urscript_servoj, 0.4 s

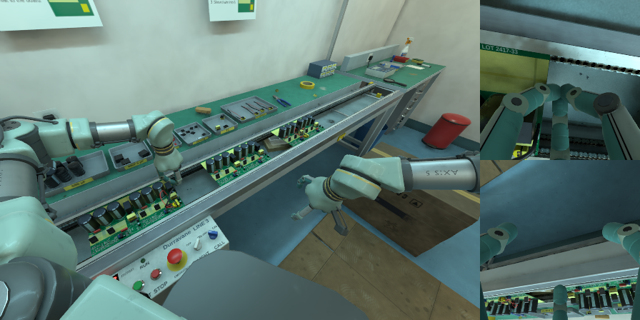R joints 104 25 -117 118 -127 62 169, 473 -23 127, 32 22 -92, -13 97 19, 100, tips 0 -58 147, 50 29 147, -50 29 147. L joints 92 71 -105 104 -121 93 15, 421 444 77, 0 0 -100, 99 16 0, 0, tips 0 8 147, 6 -3 147, -6 -4 148. Torso joints 285. Base. Head 22 42. Camera 85 55 600, 69 27 -67, 38 -93 2
servoj([1.8217, 0.4346, -2.0482, 2.0589, -2.2210, 1.0865, 2.9512]) # right
rq_move(75) # right
set_thumb([0.000, -0.058, 0.147]) # right
set_index([0.050, 0.029, 0.147]) # right
set_middle([-0.050, 0.029, 0.147]) # right
servoj([1.6079, 1.2326, -1.8351, 1.8170, -2.1104, 1.6272, 0.2613]) # left
rq_move(255) # left
set_thumb([0.000, 0.008, 0.147]) # left
set_index([0.006, -0.003, 0.147]) # left
set_middle([-0.006, -0.004, 0.148]) # left
set_torso([0.285])
set_base([0.000, 0.000, 0.0000])
set_head([0.3850, 0.7342])

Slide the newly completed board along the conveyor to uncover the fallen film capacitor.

servoj([1.8218, 0.4331, -2.0480, 2.0580, -2.2205, 1.0869, 2.9511]) # right
set_index([0.051, 0.028, 0.147]) # right
servoj([1.6066, 1.2657, -1.8368, 1.8402, -2.1172, 1.6280, 0.2523]) # left
set_thumb([0.000, 0.004, 0.144]) # left
set_index([0.002, 0.000, 0.144]) # left
set_middle([0.000, 0.000, 0.144]) # left
set_base([0.000, 0.000, 0.0003])
set_head([0.3839, 0.7341])
